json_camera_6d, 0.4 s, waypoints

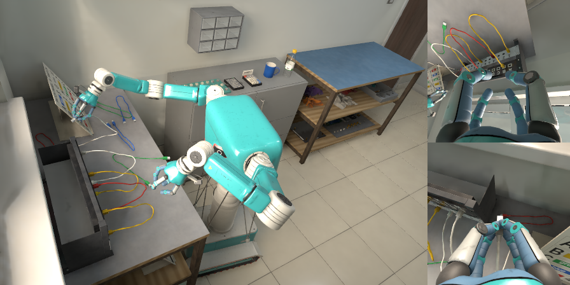R -613 -118 1380, -57 82 -1, -29 -19 94, 6, tips 0 -3 123, 6 0 124, 0 16 122, -14 0 122. L -187 148 1071, -69 53 50, 50 84 -20, 36, tips 0 25 123, 25 0 123, 0 -25 123, -25 0 123. Base. Camera 1164, 14 -74 -66
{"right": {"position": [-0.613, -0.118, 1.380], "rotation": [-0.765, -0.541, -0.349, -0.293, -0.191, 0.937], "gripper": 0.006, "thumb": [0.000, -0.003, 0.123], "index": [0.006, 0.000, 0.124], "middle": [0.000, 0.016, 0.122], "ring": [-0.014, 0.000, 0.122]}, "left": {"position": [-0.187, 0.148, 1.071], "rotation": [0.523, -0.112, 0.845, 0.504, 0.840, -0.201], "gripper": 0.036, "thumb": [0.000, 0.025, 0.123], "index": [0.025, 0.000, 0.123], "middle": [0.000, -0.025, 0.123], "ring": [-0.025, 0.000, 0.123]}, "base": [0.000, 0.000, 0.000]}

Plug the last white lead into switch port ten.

{"right": {"position": [-0.572, -0.126, 1.395], "rotation": [-0.793, -0.430, -0.431, -0.303, -0.336, 0.892], "gripper": 0.000, "thumb": [0.000, 0.017, 0.109], "index": [-0.025, 0.000, 0.100], "middle": [0.002, -0.012, 0.104], "ring": [0.011, 0.002, 0.105]}, "left": {"position": [-0.187, 0.148, 1.071], "rotation": [0.523, -0.112, 0.845, 0.504, 0.840, -0.201], "gripper": 0.035, "thumb": [0.000, 0.025, 0.123], "index": [0.024, 0.000, 0.123], "middle": [0.000, -0.025, 0.123], "ring": [-0.025, 0.000, 0.123]}, "base": [0.000, 0.000, 0.000]}
